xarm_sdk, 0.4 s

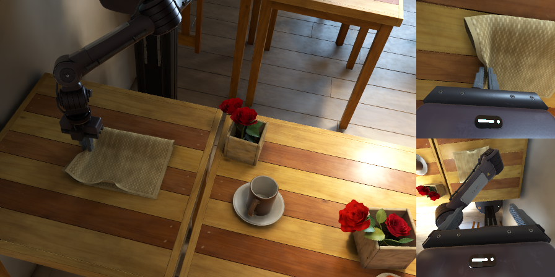R 443 22 1317, 0 0 -100, 0 -100 0, 110. L 575 2 831, 0 3 -100, -3 100 3, 8. Camera 1345 498 1892, -65 -11 -76, -23 97 6
right.set_servo_cartesian([442.6, 22.3, 1317.1, 179.9, 0.2, 0.0])
right.set_gripper_position(850)
left.set_servo_cartesian([575.2, 2.3, 830.9, 178.2, -0.2, -178.0])
left.set_gripper_position(63)

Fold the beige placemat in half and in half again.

right.set_servo_cartesian([440.8, 22.0, 1317.8, 179.8, 0.1, 0.0])
left.set_servo_cartesian([572.6, 63.8, 875.2, 189.0, 0.2, -178.2])
left.set_gripper_position(53)
